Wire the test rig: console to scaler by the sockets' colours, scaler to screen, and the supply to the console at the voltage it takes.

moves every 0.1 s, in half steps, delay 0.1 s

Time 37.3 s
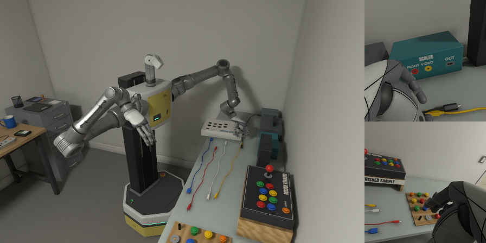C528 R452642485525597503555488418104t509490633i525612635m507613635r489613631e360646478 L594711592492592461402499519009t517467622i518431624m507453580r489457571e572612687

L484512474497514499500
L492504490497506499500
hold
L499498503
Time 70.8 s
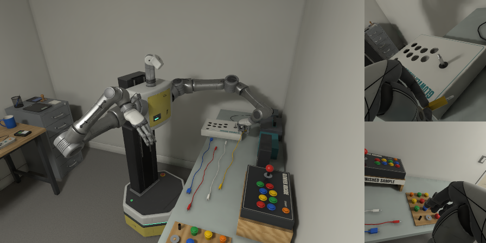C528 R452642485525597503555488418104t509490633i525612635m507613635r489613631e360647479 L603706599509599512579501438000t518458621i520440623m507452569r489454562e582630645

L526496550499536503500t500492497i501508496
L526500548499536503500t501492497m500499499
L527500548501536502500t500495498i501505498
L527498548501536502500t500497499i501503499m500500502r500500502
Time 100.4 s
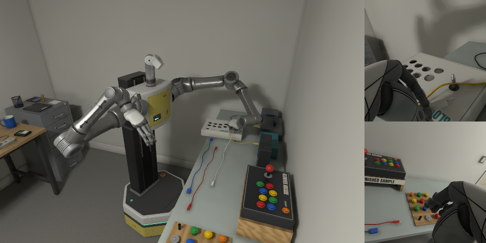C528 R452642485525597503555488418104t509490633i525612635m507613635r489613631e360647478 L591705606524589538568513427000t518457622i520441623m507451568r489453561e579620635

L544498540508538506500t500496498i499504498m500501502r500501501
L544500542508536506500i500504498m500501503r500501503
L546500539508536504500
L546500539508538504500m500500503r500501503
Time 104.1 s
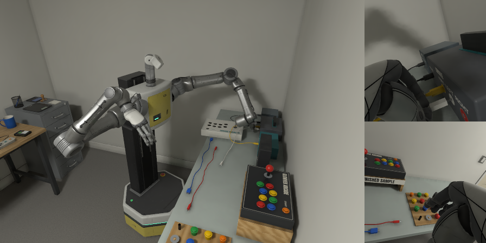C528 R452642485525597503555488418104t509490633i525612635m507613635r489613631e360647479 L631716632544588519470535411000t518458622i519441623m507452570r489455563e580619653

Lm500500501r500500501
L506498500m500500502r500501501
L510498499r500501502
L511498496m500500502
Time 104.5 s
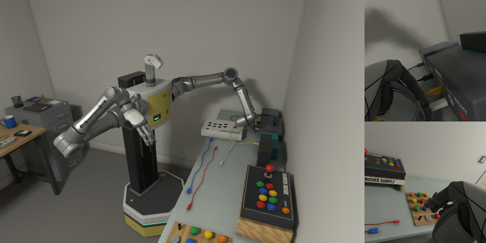C528 R452642485525597503555488418104t509490633i525612635m507613635r489613631e360647479 L631716632544588519470535411000t518458622i519441623m507453572r489455563e581619652

L513500495
L515500495
L515498495
L511498496
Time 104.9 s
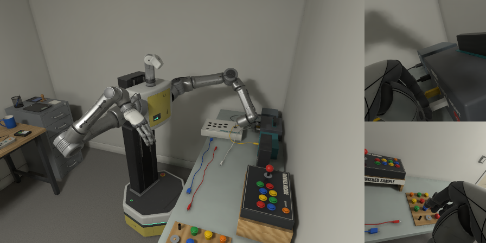C528 R452642485525597503555488418104t509490633i525612635m507613635r489613631e360647478 L633716631544588519470535411000t518458622i519441623m507453573r489455565e581620651

hold
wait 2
L506498498
L504498501r500500501
L502498499t500498499i500501499m500500502r500501502
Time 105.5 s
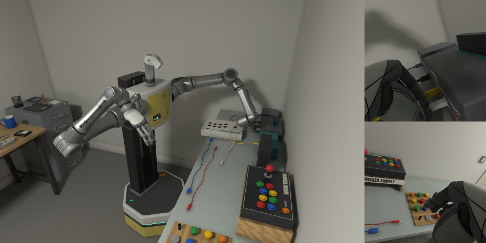C528 R452642485525597503555488418104t509490633i525612635m507613635r489613631e360646478 L633716631544588519470535411000t518458622i519441623m507453573r489455565e581620651

L500498500t499505500i499495500m500499504r500501504
L498498501t499509500i499491500m500499504r500501505
L496498501t498510501i499492500m500499504r500501505
L495498504r500500503
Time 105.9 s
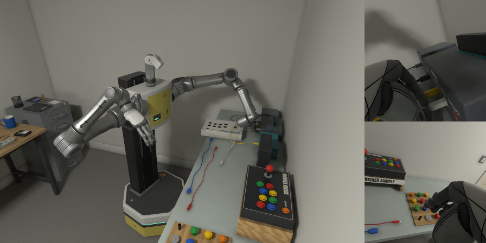C528 R452642485525597503555488417104t509490633i525612635m507613635r489613631e360647479 L633716631544588519469535411001t518461621i519436623m507452576r489456569e581619652

L493494505
L494486502t500501500m500501501
L493474498
L489460500t500499500m500501501
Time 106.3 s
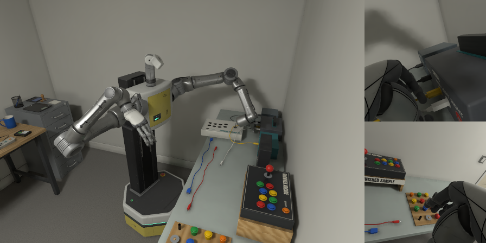C528 R452642485525597503555488417104t509490633i525612635m507613635r489613631e360647479 L632715631545588519469535411010t517468622i518431623m507452579r489456572e580618652

L485452499500502500500
L473462484499514503500m500500501
L460478465496524506500
L452492453496532508500
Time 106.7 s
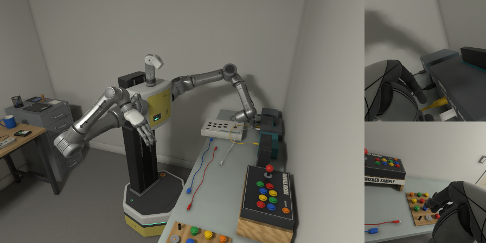C528 R452642485525597503555488418104t509490633i525612635m507613635r489613631e360647479 L629707629545588516465534413009t517467622i518431623m507453580r489456572e579612655

L452498447496534508500
L450502441496536508500
L449502440494536508500e495484480
L446500438494536508500
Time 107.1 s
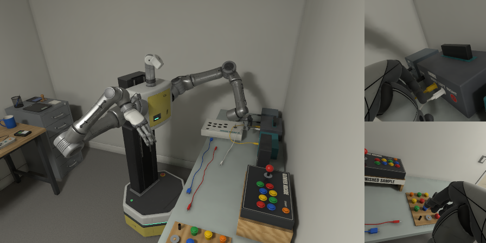C528 R452642485525597503555489417104t509490633i525612635m507613635r489613631e360647479 L618706617542591503443529423009t517467622i518431623m507453580r489456572e578608655

L446498438494536508500
L447498440494536508500
L449500440494536508500
L449500440496536508500
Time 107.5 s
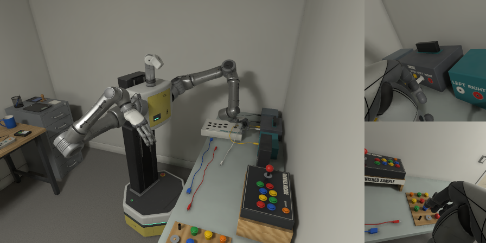C528 R452642485525597503555489417104t509490633i525612635m507613635r489613631e360647478 L608706604537593491425524439009t517467622i518431623m507453580r489456572e577605651

L451498441496536506500
L451498441494536506500e497492480
L450500441494536508500e497492480
L450500441494536508500e496492482
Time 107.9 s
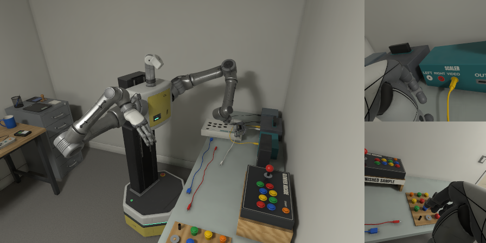C528 R452642485525597503555489417104t509490633i525612635m507613635r489613631e360647479 L595706588526594478408517464009t517467622i518431623m507453580r489456572e576603647

L451500441494536508500
L451498439494536508500
L451498439494536508500
L451500439494536508500
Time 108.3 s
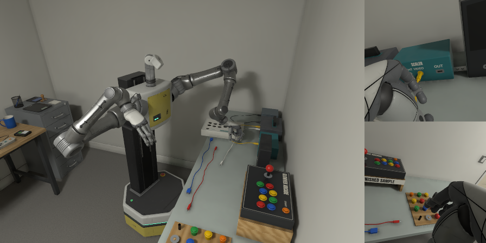C528 R452642485525597503555489417104t509490633i525612635m507613635r489613631e360647478 L583707574514594469401511490009t517467622i518431623m507453580r489456572e575602642

L451502439494536508500e498500475
L455506444494534508500
L457508445494532508500
L461512450496530506500
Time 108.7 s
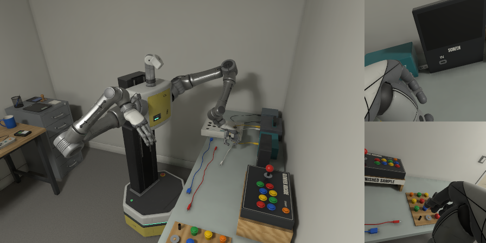C528 R452642485525597503555488417104t509490633i525612635m507613635r489613631e360646478 L572707560499594465401505516009t517467622i518431623m507453580r489456572e575602637

L464514453496528506500
L466516459496526506500e500512475
L473516465496524506500
L478514474496518506500
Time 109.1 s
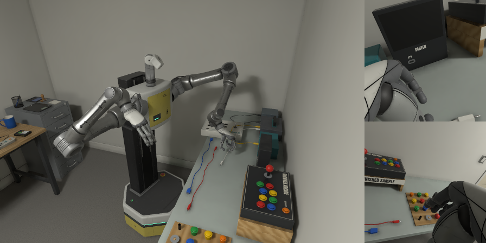C528 R452642485525597503555488418104t509490633i525612635m507613635r489613631e360646478 L563711549487592464407502537009t517467622i518431623m507453580r489456572e575605632

L486510484497512503500
L494504494498506501500
L497500499498502501500
hold
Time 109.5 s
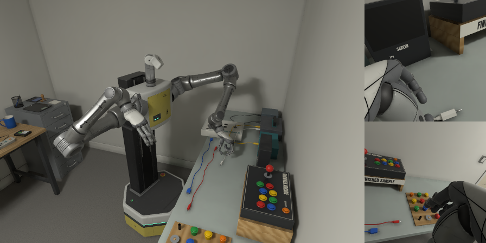C528 R452642485525597503555488417104t509490633i525612635m507613635r489613631e360646478 L560713545482592464411500546009t517467622i518431623m507453580r489456572e575607629

hold
L499510496
L495522491500502500500
L493530487
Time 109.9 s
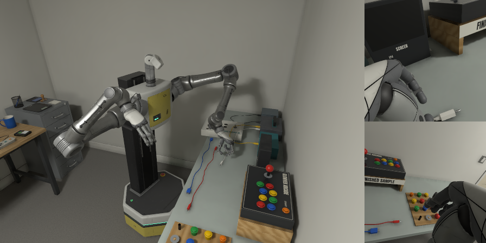C528 R452642485525597503555488418104t509490633i525612635m507613635r489613631e360646478 L559714544481591464411500546009t517467622i518431623m507453580r489456572e575608629

L493532486
L494532489
L496528495
L497522499500502500500
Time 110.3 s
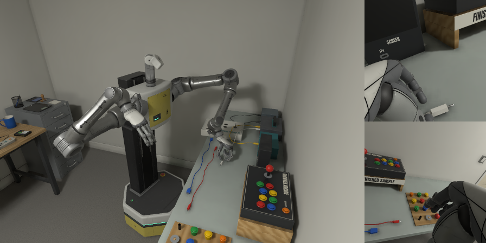C528 R452642484525597503555489417104t509490633i525612635m507613635r489613631e360646478 L558721541481591464412500547009t517467622i518431623m507453580r489456572e576615624

L498514501e498512488
L499508503e499506492
Le501506496
Lt500498501i500502501
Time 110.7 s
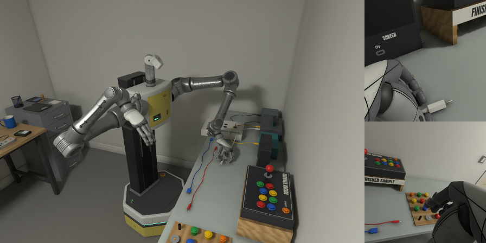C528 R452642485525597503555488418104t509490633i525612635m507613635r489613631e360646478 L558724540481591464412500548009t517467622i518431623m507453580r489456572e576617623

Lt500496501i500504501
hold
Lt500496501i500504501
Lt501496501i501504501
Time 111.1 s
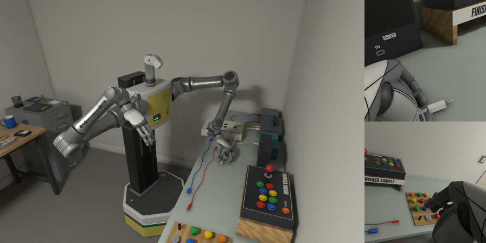C528 R452642485525597503555488418104t509490633i525612635m507613635r489613631e360646478 L558724540481591464412500548004t517464622i518434623m507453580r489456572e576617623

Lt501496500i501504500
Lt501496500i501504500
Lt500499500i500501500
Lt500497499i500503499m500500498r500500498
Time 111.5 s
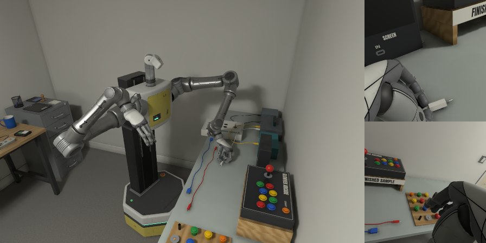C528 R452642485525597503555488418104t509490633i525612635m507613635r489613631e360646478 L558724540481591464412500548000t518460622i520438623m507453580r489456572e576617623

Lt500497499m500500496r500500497
Lt500496499i500504499r500500497
Lt500495499i500504499m500500497r500500497
Lm500500497r500500497
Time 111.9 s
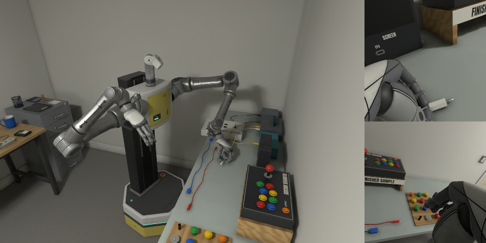C528 R452642485525597503555488418104t509490633i525612635m507613635r489613631e360646478 L558724540481591464412500548000t518459621i519440623m507453577r489456569e576617623

Lt500494498i501505498m500500497r500500497
Lt500493498i501506497m500500497r500500497
L499500504t500492498i501507497m500500497r500499497
L503490508t500492498m500500497r500499497
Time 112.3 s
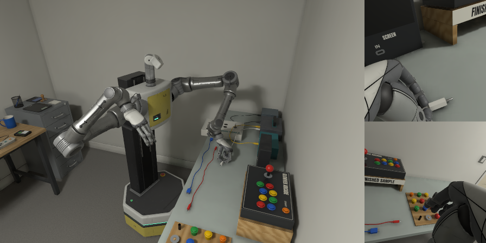C528 R452642485525597503555488418104t509490633i525612635m507613635r489613631e360646478 L558724540481591464412500548000t518459621i519440622m507453573r489456565e576617623

L505478513500498500500t501491497i502508497m500500497
L506466517500496500500t500494498i501506498m500500497r500499498
L512458523500490500500t500496499i500503499m500499498
L521456529500482500500i500503499m500499500
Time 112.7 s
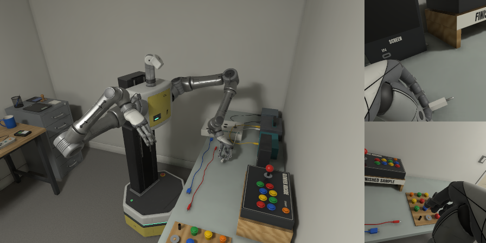C528 R452642485525597503555489417104t509490633i525612635m507613635r489613631e360646478 L559720542481592464411500546000t518458622i520440623m507452570r489455562e576614625

L528456537500474500500e497466527
L532462544503468501500t501495498i501504498r500500501e496470525
L536470547503464501500t501494498i501506498r500499500e499478526
L538480548503464501500t501493497i501507497m500500499e500488523
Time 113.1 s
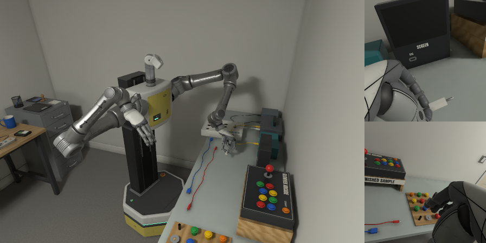C528 R452642485525597503555489418104t509490633i525612635m507613635r489613631e360646479 L566711551489592462404499526000t518458623i519440623m507452569r489454562e575606632

L539490550502464499500t501492497r500499499e500492519
L540496552502464499500t501490496i502508496
L539498550503464501500t501489496i502509496
L541498549503464501500t501489496m500500499
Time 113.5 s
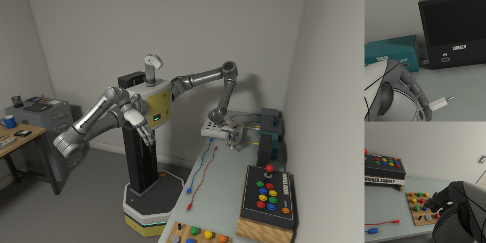C528 R452642485525597503555489418104t509490633i525612635m507613635r489613631e360647478 L575709561499592461400498499000t518458623i520441623m507452568r489453561e576604638

L539498550502464499500t501492497i501508497r500500499
L538500548502464499500t500495498i500505498m500500501r500501500
L538500548503462501500m500501503r500501502e501502508
L538500548503464501500r500501503
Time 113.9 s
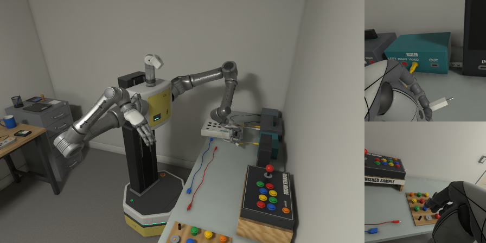C528 R452642485525597503555488418104t509490633i525612635m507613635r489613631e360647478 L584709571509593463404498472000t518457622i519440624m507452568r489454561e577605643

L538498548504464499500
L541498549504464499500
L539500550503464501500r500500499
L538500548503464501500
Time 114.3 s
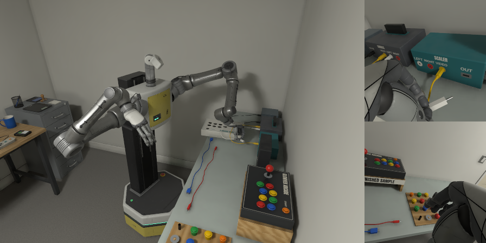C528 R452642485525597503555488418104t509490633i525612635m507613635r489613631e360647478 L593709582518593469415498447000t518457623i519441624m507453571r489454563e577606646

L540498547502464499500
L538498546502466499500
L534498543503466501500e503504508
L533498539503468501500e501504504
